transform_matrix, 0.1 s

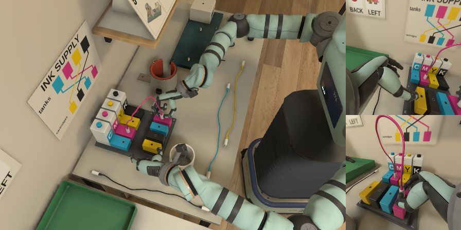R 699 30 878, 23 68 -70, 95 -32 0, 3, tips 16 28 90, 15 49 91, 6 38 53. L 741 189 933, 19 -77 -61, -97 -23 0, 48, tips 13 2 103, 12 -80 105, 6 -37 62. Base. Camera 652 519 1739, 1 -50 -87, -100 -1 0
right matrix: 0.219 0.949 0.227 0.699 0.662 -0.315 0.680 0.030 0.717 0.002 -0.697 0.878; gripper: 0.003; thumb: 0.016 0.028 0.090; index: 0.015 0.049 0.091; middle: 0.006 0.038 0.053
left matrix: 0.142 -0.972 0.186 0.741 -0.588 -0.234 -0.774 0.189 0.796 0.001 -0.605 0.933; gripper: 0.048; thumb: 0.013 0.002 0.103; index: 0.012 -0.080 0.105; middle: 0.006 -0.037 0.062
base: 0.000 0.000 0.000

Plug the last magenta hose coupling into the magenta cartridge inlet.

right matrix: 0.220 0.949 0.226 0.699 0.662 -0.316 0.679 0.029 0.716 0.000 -0.698 0.874; gripper: 0.000; thumb: 0.015 0.044 0.081; index: 0.018 0.035 0.082
left matrix: 0.143 -0.972 0.186 0.741 -0.588 -0.235 -0.774 0.188 0.796 0.001 -0.605 0.933
